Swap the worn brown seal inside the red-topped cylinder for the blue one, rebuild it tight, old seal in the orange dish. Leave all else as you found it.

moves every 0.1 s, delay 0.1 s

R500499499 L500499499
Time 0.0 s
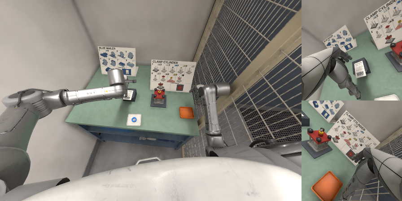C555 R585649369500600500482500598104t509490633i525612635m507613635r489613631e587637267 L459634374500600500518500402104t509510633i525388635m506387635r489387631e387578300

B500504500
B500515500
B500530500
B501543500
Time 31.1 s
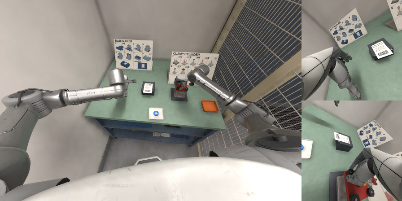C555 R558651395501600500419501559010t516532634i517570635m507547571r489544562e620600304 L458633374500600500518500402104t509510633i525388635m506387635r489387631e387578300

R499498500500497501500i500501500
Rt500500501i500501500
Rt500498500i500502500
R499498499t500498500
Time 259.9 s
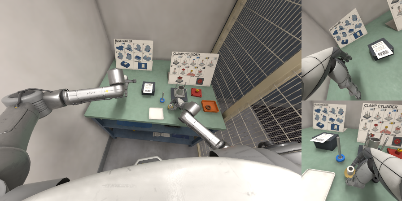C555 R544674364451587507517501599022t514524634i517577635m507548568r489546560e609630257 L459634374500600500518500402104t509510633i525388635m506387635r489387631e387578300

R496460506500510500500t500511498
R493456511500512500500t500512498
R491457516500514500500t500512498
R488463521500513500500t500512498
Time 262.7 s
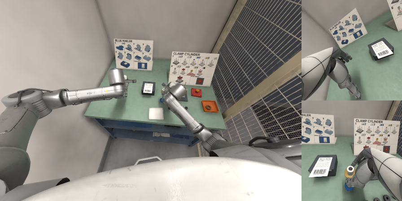C555 R528650383455587521545501589023t514524634i517577635m507549568r489546560e586634279 L459633374500600500518500402104t509510633i525388635m506387635r489387631e388578300

R500507499t501512498
R500507499t501512498
R500507499t501512498
R500512499t501512498
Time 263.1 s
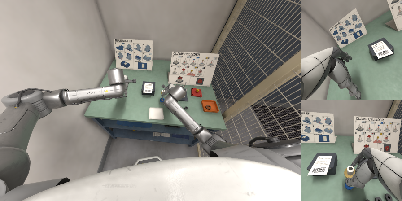C555 R528654383455587521545501589023t514524634i517577636m507549568r489546560e586635277 L459633374500600500518500402104t509510633i525388635m506387635r489387631e388578300

R501520499t501512498e500501496
R501527499t501512498e499501495
R501531499t501512498e497502494
R500530499t501512498e495503494
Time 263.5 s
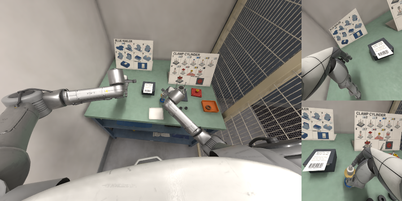C555 R528664383455587521545501589023t514524634i517577635m507549568r489546560e586636275 L459634374500600500518500402104t509510633i525388635m506387635r489387631e388578300

R500525499t501512498e495503496
R500518499t501512498
R500512499t501512498
R500509499t501512498
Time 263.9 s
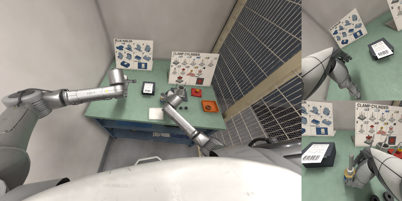C555 R528674383455587521545501589023t514524634i517577635m507549568r489546560e584637273 L459633374500600500518500402104t509510633i525388635m506387635r489387631e388578300

R500507499t501512498
R500505499
hold
hold
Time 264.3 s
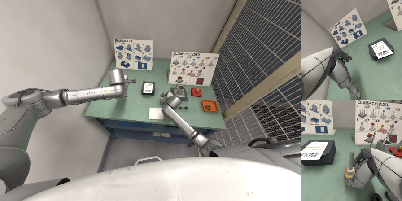C555 R528677383455587522545501589023t514524634i517577635m507549568r489546560e583637272 L459633374500600500518500402104t509510633i525388635m506387635r489387631e388578300

hold
hold
R501499499
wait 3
Rt500506499i500494499
Rt500499500i500499500
Ri500501500
hold
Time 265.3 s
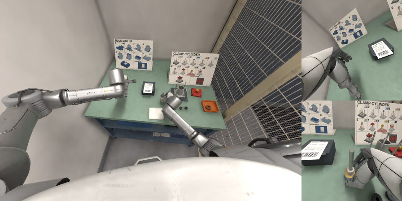C555 R528677383455587522545501589025t514522635i516577636m507549568r489546560e583637272 L459633374500600500518500402104t509510633i525388635m506387635r489387631e388578300

Rt500500499i500501500
Rt500499500i500501500
Rt499495500i500505500m500500501r500500501
Rt499493500i500508500m500499506r500498505
Rr501497507
Rm500500507r501498507
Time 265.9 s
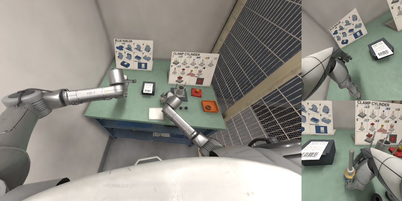C555 R528677383455587522545501589034t513516634i516585636m507548572r489545564e583637272 L459633374500600500518500402104t509510633i525388635m506387635r489387631e388578300

Rm500500506r500499505
Rm500499505r500500504
R501496498
R504490497t500501500m500500501
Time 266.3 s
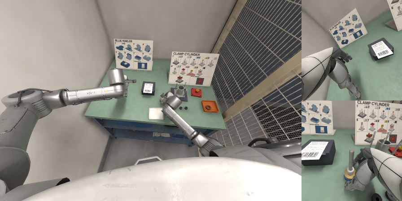C555 R528676383455587522545501589036t513514634i516587636m507547580r489543571e583637272 L459633374500600500518500402104t509510633i525388635m506387635r489387631e388578300

R509482495
R512476493
R512476492e515496500
R510481494e513496502
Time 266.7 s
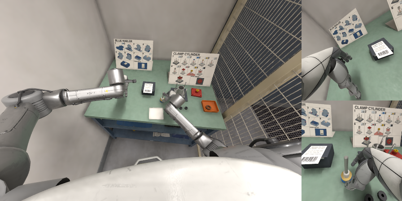C555 R532669381455587522546501589036t513515634i516587636m507547580r490544571e586637271 L459633374500600500518500402104t509510633i525388635m506387635r489387631e388578300

R506488496
hold
R500498499
hold
